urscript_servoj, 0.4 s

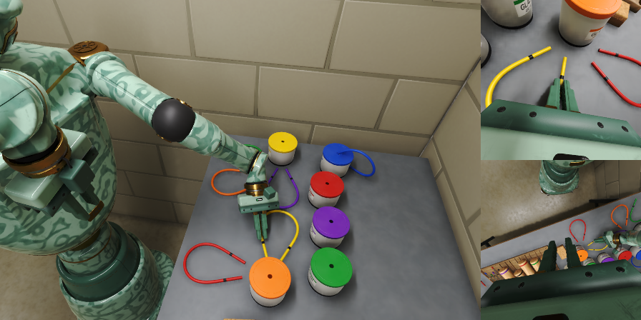R joints 133 38 -92 115 -89 111 -143, 344 -116 398, 0 9 -100, -10 99 9, 18. L joints 97 -22 141 80 99 79 -160, 570 156 16, 36 -58 -73, -85 -52 0, 6. Torso joints 366. Camera 677 -288 805, -25 64 -73, 93 37 0
servoj([2.3251, 0.6580, -1.6023, 2.0055, -1.5513, 1.9396, -2.4993]) # right
rq_move(213) # right
servoj([1.6947, -0.3828, 2.4568, 1.4022, 1.7224, 1.3768, -2.7936]) # left
rq_move(241) # left
set_torso([0.366])

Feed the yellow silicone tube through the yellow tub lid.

servoj([1.8046, -0.4018, 2.4392, 1.4742, 1.5965, 1.4614, -2.6850]) # left
rq_move(255) # left
